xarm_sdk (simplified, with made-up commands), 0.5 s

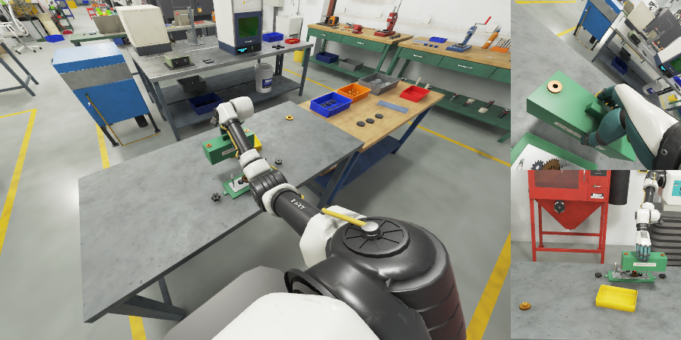R 661 -329 202, -1 1 -100, 100 0 -1, 70, tips 16 3 126, 21 88 126, 4 88 126, -13 88 122, -27 89 109. Base. Head -36 47. Camera 60 -50 708, 55 -39 -74, -58 -81 0
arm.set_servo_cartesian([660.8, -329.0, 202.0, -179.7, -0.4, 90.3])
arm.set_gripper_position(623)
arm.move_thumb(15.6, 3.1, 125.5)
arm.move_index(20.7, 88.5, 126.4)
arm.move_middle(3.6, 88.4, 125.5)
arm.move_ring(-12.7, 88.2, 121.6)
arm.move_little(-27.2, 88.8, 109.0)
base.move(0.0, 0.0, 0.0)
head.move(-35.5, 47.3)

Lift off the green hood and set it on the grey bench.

arm.set_servo_cartesian([664.4, -328.3, 89.4, -180.0, -0.2, 90.1])
arm.set_gripper_position(492)
arm.move_thumb(12.6, 32.0, 123.5)
arm.move_index(20.7, 77.4, 126.4)
arm.move_middle(4.6, 78.4, 124.2)
arm.move_ring(-11.7, 82.2, 121.6)
arm.move_little(-27.3, 88.0, 109.2)
base.move(0.0, -0.1, 0.0)
